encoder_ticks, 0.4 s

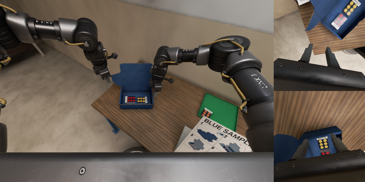R joints 89 14 -110 85 -69 0 71, 544 -126 127, 0 0 -100, -100 -2 0, 67. L joints 106 24 -112 104 -70 1 -75, 552 181 255, 17 0 -98, -89 -43 -16, 39. Torso joints 845. Base. Head 0 54. Camera 123 0 711, 59 0 -81, 0 -100 0
3060,2207,795,3020,1259,2053,2851,67,3259,2322,779,3235,1247,2061,1195,39,845,0,0,2048,2047,2664

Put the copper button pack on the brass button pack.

3089,2411,748,3172,1292,2021,2668,67,3260,2324,779,3237,1247,2061,1195,39,845,0,0,2048,2046,2663
